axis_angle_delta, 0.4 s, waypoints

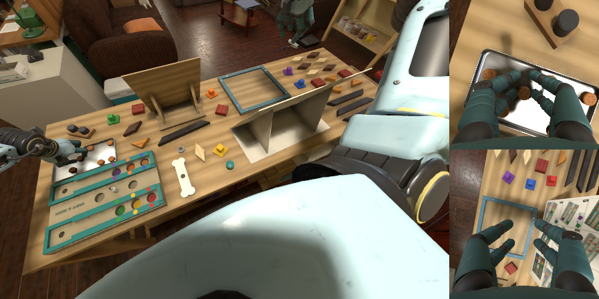R 543 -532 292, 6 -34 -94, -98 -17 0, 32, tips 19 -24 131, 19 24 131, -19 24 131, -19 -24 131. L 624 363 27, 41 11 -91, 26 -97 0, 11, tips 19 14 130, 19 -13 130, -19 -18 131, -19 18 131. Base. Camera 111 -32 556, 43 -23 -88, -47 -88 0

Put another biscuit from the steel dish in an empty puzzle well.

right position: 0.1 0.1 0.0; gripper: 3.3; thumb: 0.0 0.0 0.0; index: 0.0 0.0 0.0; middle: 0.0 0.0 0.0; ring: 0.0 0.0 0.0
left position: 0.0 0.0 0.2; rotation: 0.95 -0.03 0.32 0.1; gripper: 0.0; thumb: 0.0 -0.4 -0.2; index: 0.0 0.8 -0.3; middle: 0.0 1.3 -0.5; ring: 0.0 -1.3 -0.5
base: 0.0 0.0 0.0
